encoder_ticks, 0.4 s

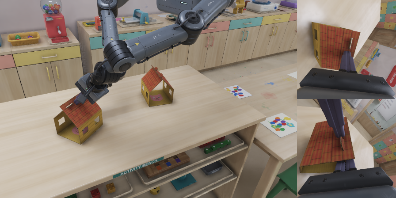R joints 71 -4 -115 58 -17 -63 -99, 686 46 886, 91 -10 -40, 24 -66 71, 6. L joints 69 15 -61 31 -63 9 -65, 708 103 927, 24 -64 -73, 25 -69 68, 0. Torso joints 452. Base. Camera 1028 816 1419, -58 -61 -54, -73 68 3
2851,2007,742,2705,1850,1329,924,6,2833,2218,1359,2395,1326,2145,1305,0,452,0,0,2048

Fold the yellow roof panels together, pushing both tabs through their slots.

2852,2007,739,2706,1849,1327,924,22,2826,2237,1373,2431,1320,2131,1318,1,451,0,0,2048
